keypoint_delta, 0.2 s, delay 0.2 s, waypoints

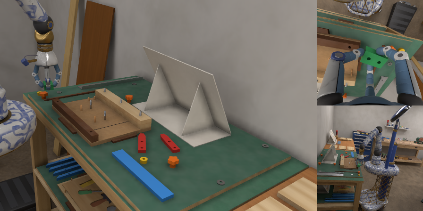R -423 486 1269, 1 100 2, -33 -1 94, 35, tips 0 -24 145, 23 12 146, -24 13 146. Base. Camera 593, 3 39 92, 100 -8 0

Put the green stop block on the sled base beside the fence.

R536475495487499510512500486t500507497i487496495m514494495 B500500500
